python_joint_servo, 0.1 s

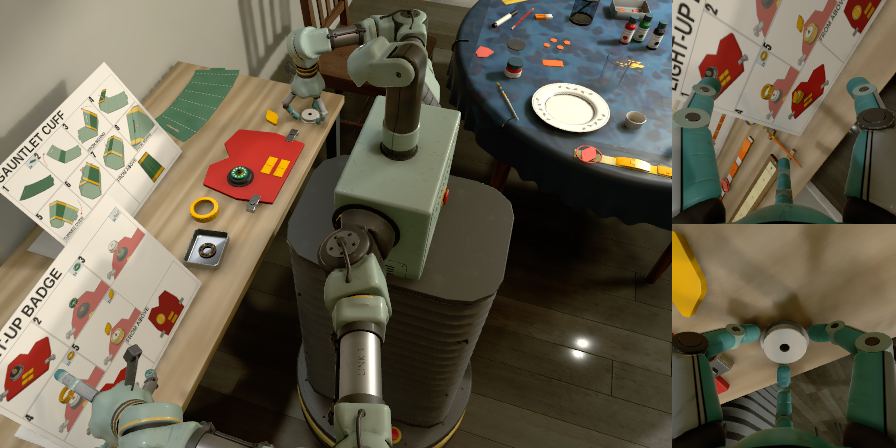R joints 54 78 -57 116 118 -111 -137, 374 -430 810, 0 0 -100, -88 -48 0, 60, tips 0 -38 140, 33 19 139, -33 19 139. L joints 71 115 -70 114 -76 50 -147, 370 535 986, 71 -22 -66, -49 -84 -24, 142, tips 0 82 147, 71 -41 147, -71 -41 147. Torso joints 268. Base. Camera -113 730 1876, 21 -59 -78, -95 -32 -1
right.servo_j([0.942, 1.365, -0.998, 2.032, 2.064, -1.931, -2.391])
right.gripper.move(0.060)
right.move_thumb(0.000, -0.038, 0.140)
right.move_index(0.033, 0.019, 0.139)
right.move_middle(-0.033, 0.019, 0.139)
left.servo_j([1.238, 2.010, -1.229, 1.993, -1.328, 0.874, -2.573])
left.gripper.move(0.142)
left.move_thumb(0.000, 0.082, 0.147)
left.move_index(0.071, -0.041, 0.147)
left.move_middle(-0.071, -0.041, 0.147)
torso.move(0.268)
base.move(0.000, 0.000, 0.000)

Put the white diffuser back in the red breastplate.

right.servo_j([0.925, 1.364, -1.000, 2.029, 2.041, -1.909, -2.403])
right.move_thumb(0.000, -0.037, 0.139)
left.servo_j([1.238, 2.010, -1.228, 1.994, -1.329, 0.874, -2.571])
